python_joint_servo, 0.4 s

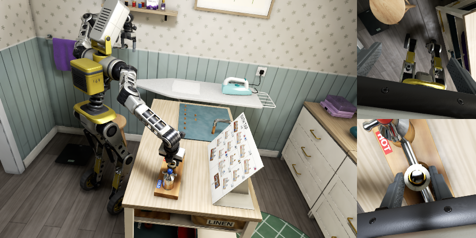R joints 83 136 -112 49 -49 82 -114, -101 -697 95, 34 12 -93, 32 -95 0, 41. L joints 133 38 -101 101 126 -98 63, 378 143 358, 0 0 -100, 0 -100 0, 110. Torso joints 444. Base. Camera -780 -1144 852, 71 47 -53, 60 -79 11
right.servo_j([1.454, 2.372, -1.949, 0.861, -0.847, 1.424, -1.986])
right.gripper.move(0.041)
left.servo_j([2.316, 0.655, -1.771, 1.769, 2.195, -1.718, 1.102])
left.gripper.move(0.110)
torso.move(0.444)
base.move(0.000, 0.000, 0.000)

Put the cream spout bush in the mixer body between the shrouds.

right.servo_j([1.480, 2.368, -1.973, 0.854, -0.853, 1.409, -1.992])
right.gripper.move(0.036)
